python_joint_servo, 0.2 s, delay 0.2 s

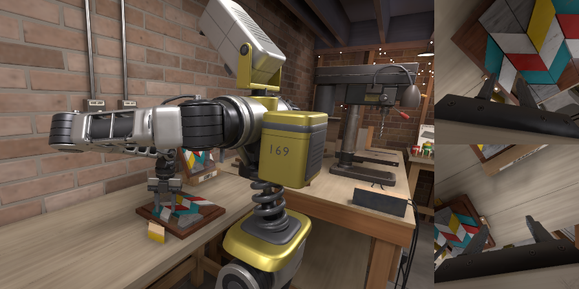R joints 105 60 -112 123 -89 78 69, 364 -232 152, 0 0 -100, -14 -99 0, 80. L joints 83 30 -109 118 -106 73 40, 329 81 50, 0 0 -100, -77 -63 0, 43. Torso joints 472. Base. Camera -254 552 439, 60 -77 -20, -78 -62 4
right.servo_j([1.829, 1.046, -1.963, 2.145, -1.550, 1.357, 1.207])
right.gripper.move(0.080)
left.servo_j([1.455, 0.525, -1.906, 2.053, -1.852, 1.275, 0.702])
left.gripper.move(0.043)
torso.move(0.472)
base.move(0.000, 0.000, 0.000)

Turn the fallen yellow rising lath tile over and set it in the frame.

left.servo_j([1.503, 0.519, -1.862, 2.021, -1.692, 1.383, 0.745])
left.gripper.move(0.049)
